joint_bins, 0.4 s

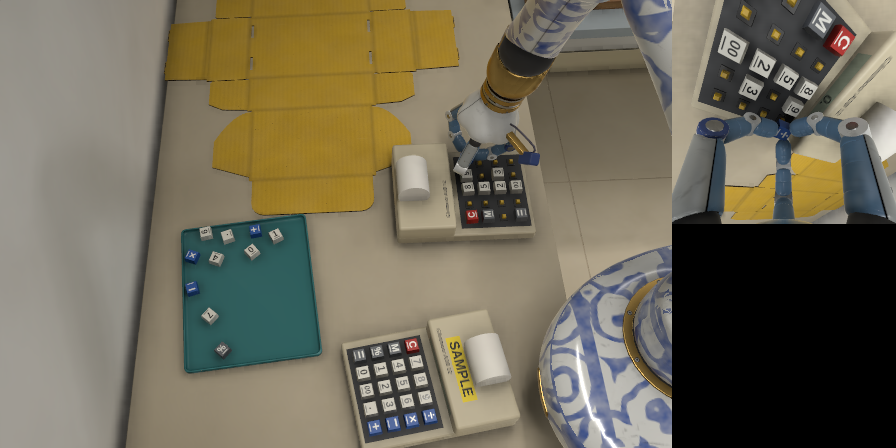R joints 56 41 -13 120 53 24 -116, 262 -359 47, 20 0 -98, 98 0 20, 17, tips 0 -16 132, 14 8 133, -15 8 132. Torso joints 592. Base. Camera 453 251 974, 2 -48 -88, -100 4 -4

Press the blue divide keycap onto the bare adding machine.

130 131 131 127 131 125 127 3 128 128 128 128 128 128 128 128 128 128 128 128 128
